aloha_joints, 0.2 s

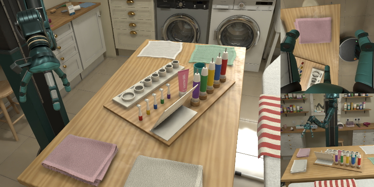R joints 52 28 103 4 -81 163, 397 -418 221, 3 -23 -97, -79 59 -16, 148, tips 0 -84 153, 73 42 153, -73 42 153. Torso joints 790. Base. Camera 895 -886 635, -30 76 -58, 95 31 -8
[0.905, 0.484, 1.804, 0.075, -1.415, 2.848, 1.00, 0.000, -0.084, 0.153, 0.073, 0.042, 0.153, -0.073, 0.042, 0.153, 0.790, 0.000, 0.000, 0.000]

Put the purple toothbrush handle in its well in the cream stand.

[0.909, 0.482, 1.811, 0.079, -1.418, 2.846, 1.00, 0.000, -0.084, 0.153, 0.073, 0.042, 0.153, -0.073, 0.042, 0.153, 0.790, 0.046, 0.000, -0.015]
